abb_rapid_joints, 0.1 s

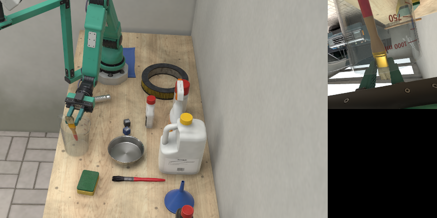R joints 59 26 135 -61 0, 273 -453 163, 51 -84 -17, 86 52 0, 26. Camera 1293 -1175 1362, -46 58 -67, 73 68 9
MoveAbsJ [58.9,25.8,134.9,-60.6,0.0], vmax, fine, tool0;
g_MoveTo 26.1;

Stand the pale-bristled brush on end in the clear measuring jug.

MoveAbsJ [58.9,27.0,135.2,-62.1,0.0], vmax, fine, tool0;
g_MoveTo 0.0;
